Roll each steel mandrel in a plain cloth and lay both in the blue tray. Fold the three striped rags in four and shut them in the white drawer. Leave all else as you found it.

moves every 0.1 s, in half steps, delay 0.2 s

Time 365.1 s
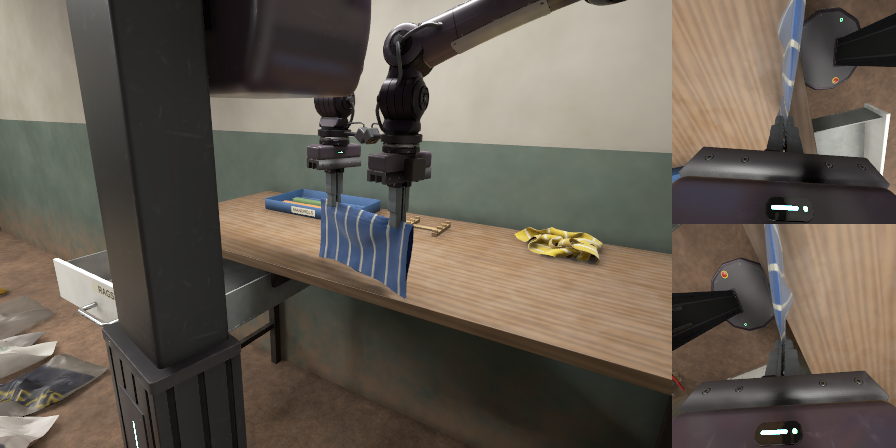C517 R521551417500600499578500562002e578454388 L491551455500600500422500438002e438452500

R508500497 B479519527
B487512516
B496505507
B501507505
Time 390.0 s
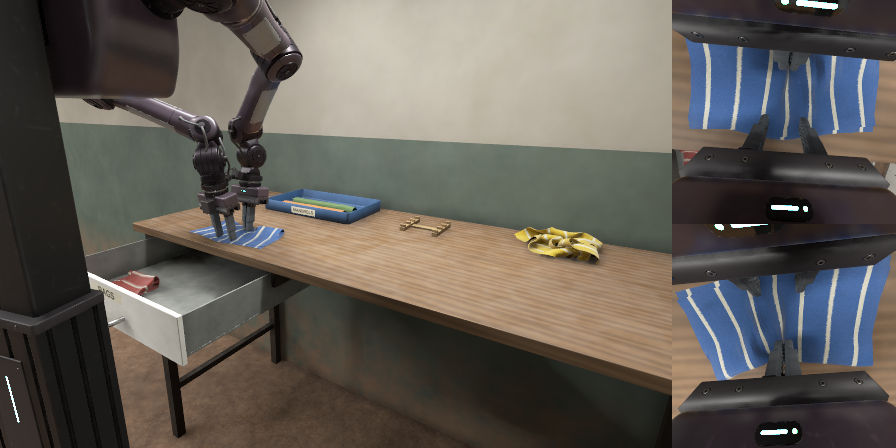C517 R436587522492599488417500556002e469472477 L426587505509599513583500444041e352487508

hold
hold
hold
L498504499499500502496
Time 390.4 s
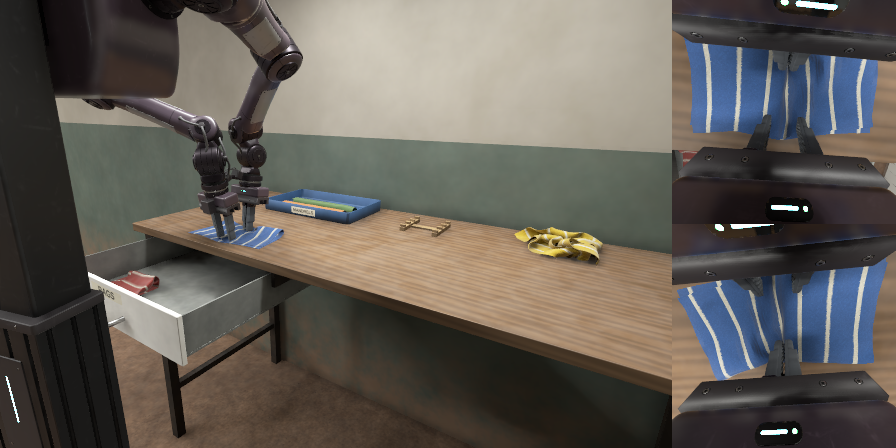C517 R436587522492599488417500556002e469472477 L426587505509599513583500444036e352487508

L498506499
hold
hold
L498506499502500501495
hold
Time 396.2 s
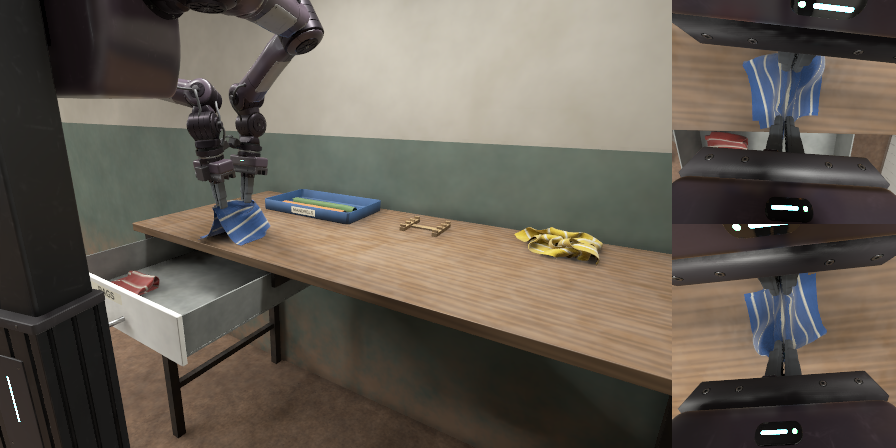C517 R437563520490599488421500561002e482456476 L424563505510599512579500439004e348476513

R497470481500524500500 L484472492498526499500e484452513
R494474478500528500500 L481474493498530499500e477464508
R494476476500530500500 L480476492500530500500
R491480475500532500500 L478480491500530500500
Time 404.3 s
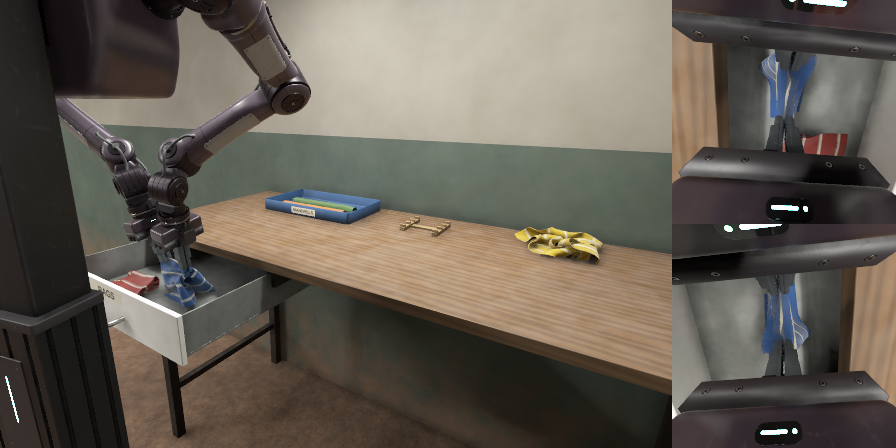C517 R407597474496598522555484582002e475489468 L391597486522597504445516418004e314486500

R502520494489498506500 L497518497490500509500
R504522495490498505500 L497520497493500508500
R504522495491500505500 L497520497493498506500
R502520494491500505500 L499520497493498506500
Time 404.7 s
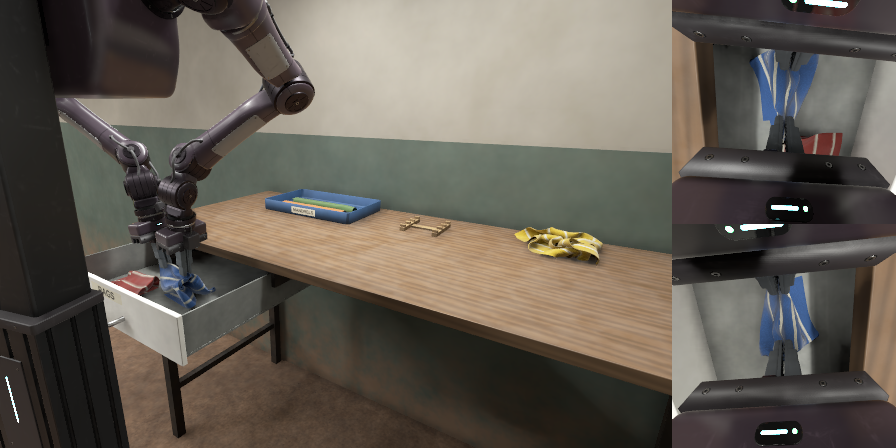C517 R407602474491599514555494583002e476489467 L390602485516599497444506417004e319488501

R502520494494498504500 L499518497493500506500
R504520495495500502500 L498518499
R504520495 L498520499497498501500
R504520495e499520487 L496520499
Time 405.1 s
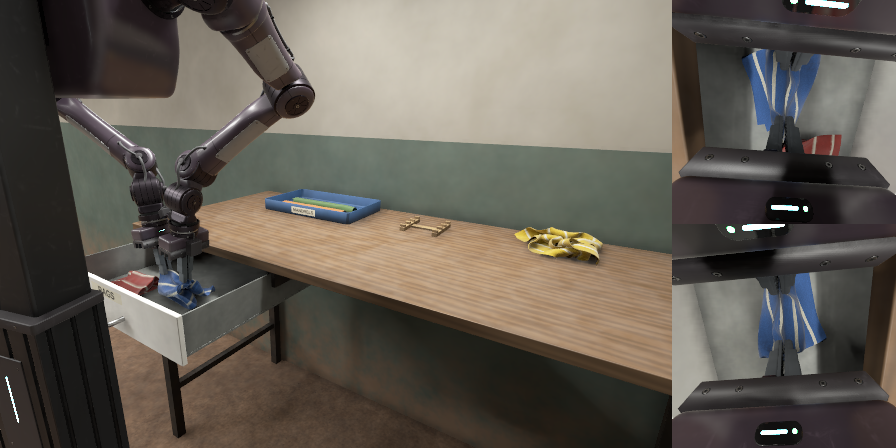C517 R406606474488599509555499583002e476491466 L390605485513599492444501417004e322490501

R503522497e502522484 L498520499
R506522496 L498520499
R505520498 L498520499
R504520495 L498518499
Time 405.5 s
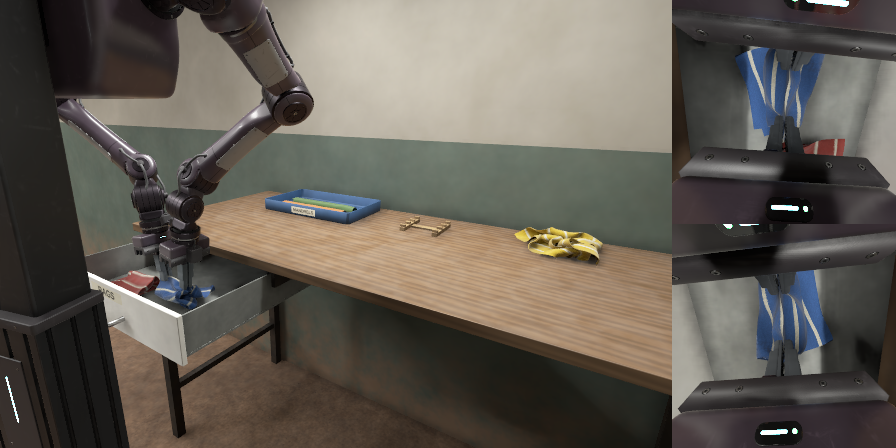C517 R406611473487599509556500583002e476495463 L390611485514599491445500417004e324493500

R504518495 L498516499
R503514497 L498512499
R505510498 L498508499
hold
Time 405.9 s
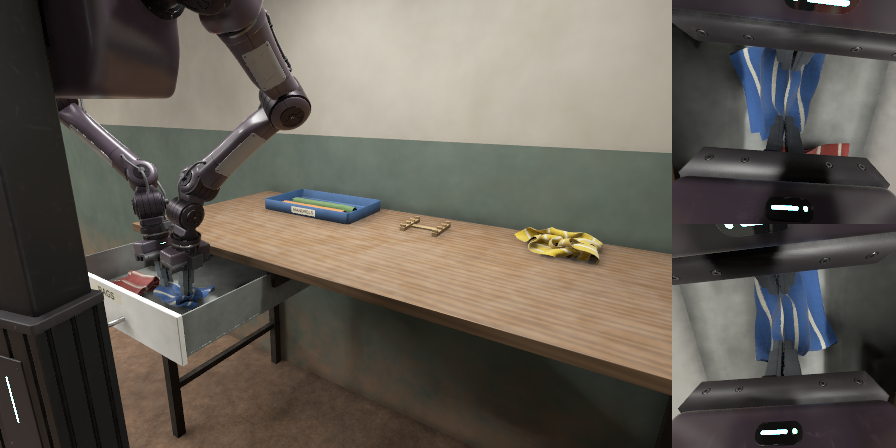C517 R406614473487599509556500583002e474497462 L390614485514599491445500417004e325494500

L498500499
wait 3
R506494496 L498494499
R504488495 L498486499
R504478495 L498476499501500503500e498484510
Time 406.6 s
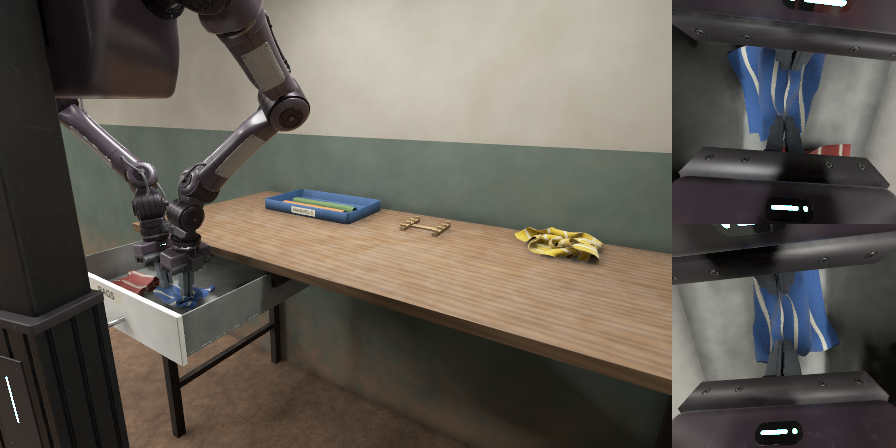C517 R406614473487599509556500583002e474497462 L390614484514599491445500417004e325494499

R504468495 L496466499
R504460495500498500500 L497460497
R504458495 L497458497
R502458494 L497456497
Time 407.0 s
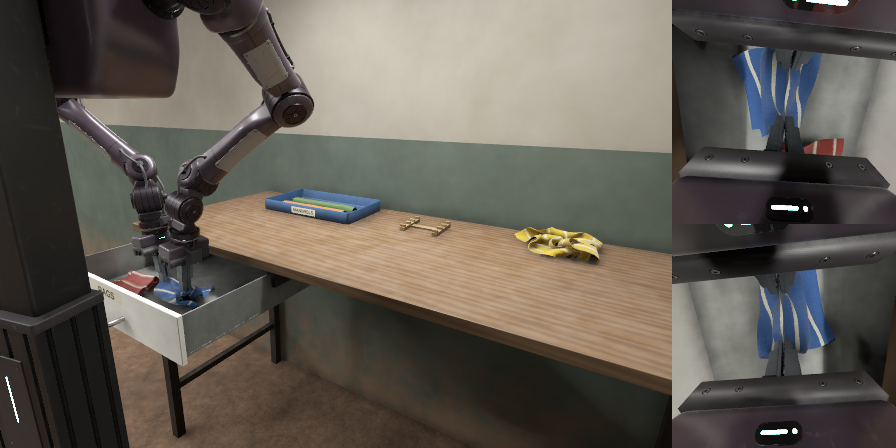C517 R406608473487599509556500583002e477495463 L389608484513599491444500417004e323491501

R502458494e511478511 L497456497
R502456494 L497456497
R502456494 L499456497
R502458494 L497456497
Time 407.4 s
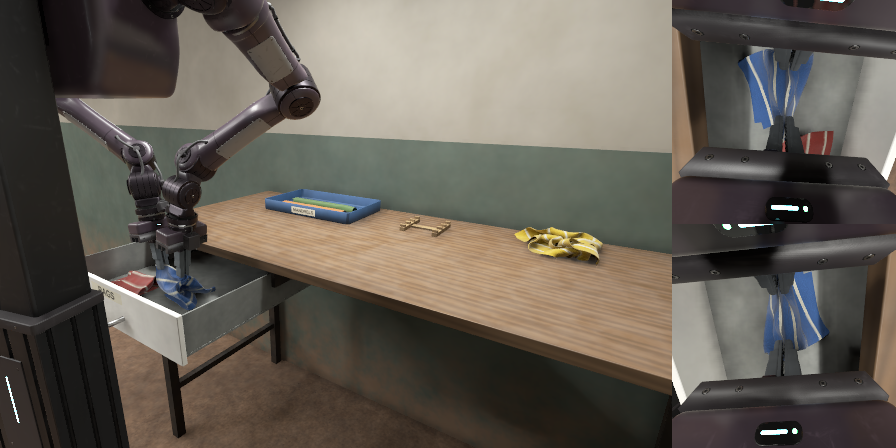C517 R406598472487599509555500583002e480490464 L389598483513599491444500417004e319487502

R501456496 L497454497
R500452494 L497452497
R500448494e506476511 L497448497e494476510
R500446496e506474513 L497446497
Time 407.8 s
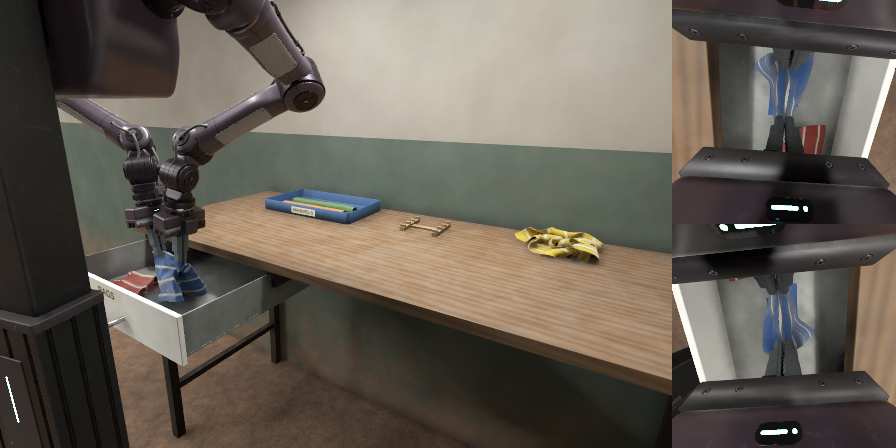C517 R405588471487599509555500583002e483487465 L389588482513599492444500417004e316483503

R498446493e505476510 L498444495
R498446493 L498444495
R500444494 L498444495
R498446493 L498444495
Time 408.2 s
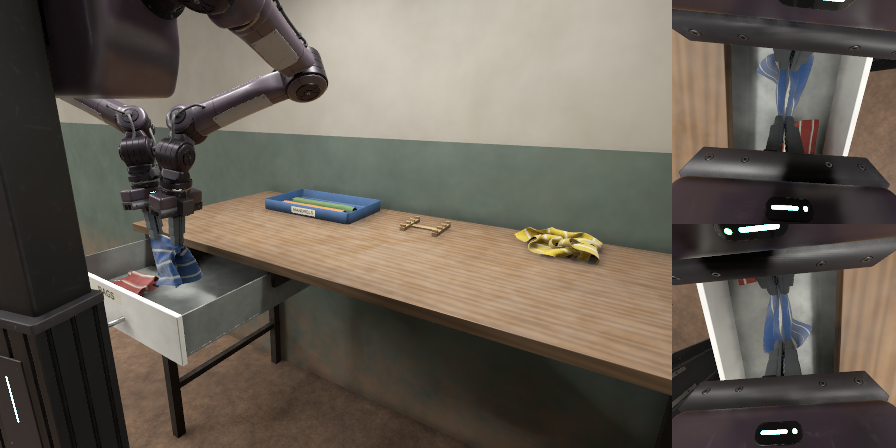C517 R405576471487599509555500583002e484481467 L388577482513599492444500417004e313477504

R498446493 L498444495
R498448493 L498446495
R500452496 L498452495
R500464496 L500464496499500502500
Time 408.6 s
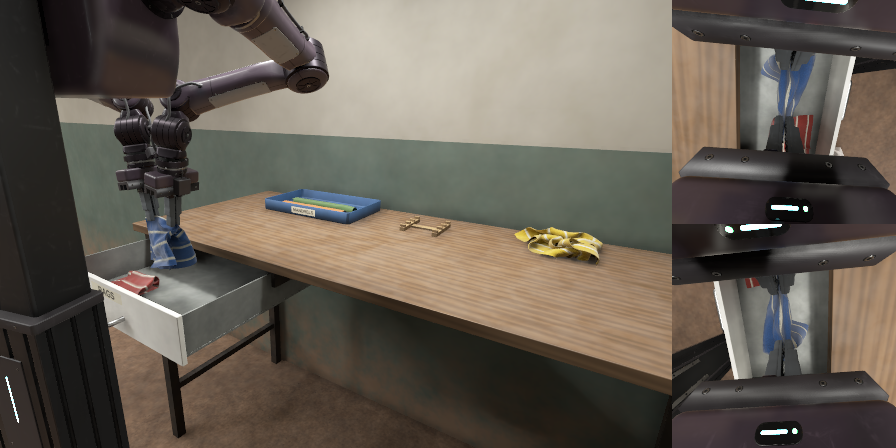C517 R404565470487599509555500583002e485477469 L388565481513599492444500417004e311472505

R500478496 L500478496
R501490496 L501488498
hold
hold
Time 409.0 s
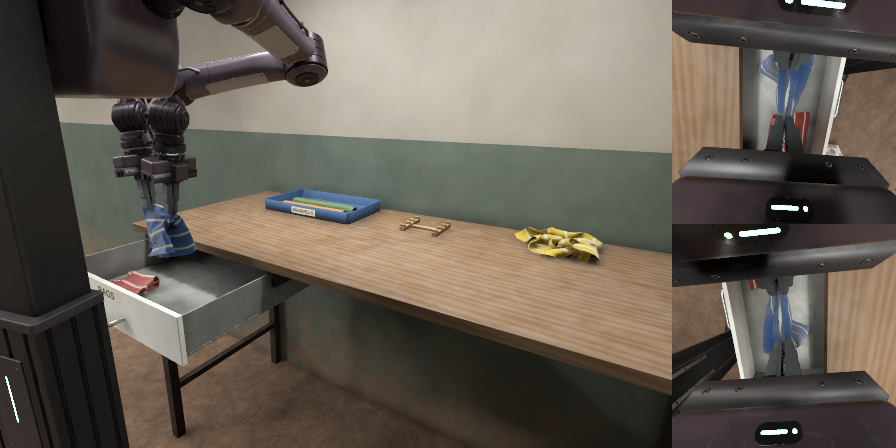C517 R404559470487599509555500583002e484475470 L387559481512599491444500417004e311470505

hold
hold
hold
hold
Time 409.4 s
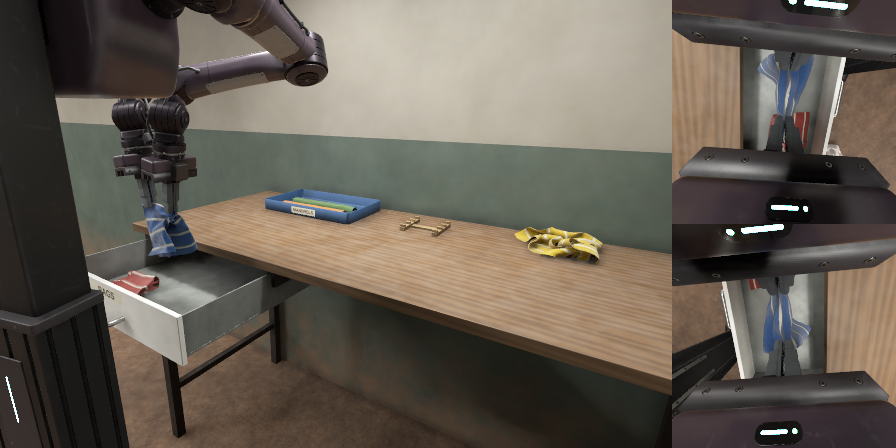C517 R404559470487599509555500583002e484475470 L388559481512599491444500417004e311470505

hold
R501498496
hold
hold
